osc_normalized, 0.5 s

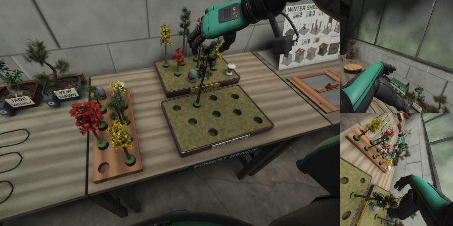R 466 -258 1147, 50 -18 -85, 33 95 -1, 57, tips 15 11 125, 24 82 126, 6 82 126, -10 40 66, -21 39 59. L 286 496 1259, 86 -29 -43, -46 -79 -40, 96, tips 15 12 123, 21 -106 124, 4 -106 125, -13 -107 122, -28 -104 102. Base. Head -17 48. Camera 94 -24 1382, 60 -20 -78, -30 -95 1

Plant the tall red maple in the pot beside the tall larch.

[-0.106, 0.279, 0.086, 0.006, -0.026, 0.027, -0.16, 0.000, 0.000, 0.000, 0.000, 0.000, 0.000, 0.000, 0.000, 0.000, 0.000, 0.000, 0.000, 0.000, 0.000, 0.000, 0.000, 0.000, 0.000, 0.000, 0.000, 0.000, -1.00, 0.000, 0.000, 0.000, 0.000, 0.000, 0.000, 0.000, 0.000, 0.000, 0.000, 0.000, 0.000, 0.000, 0.000, 0.000, 0.000, 0.000, 0.000, 0.000, 0.000]
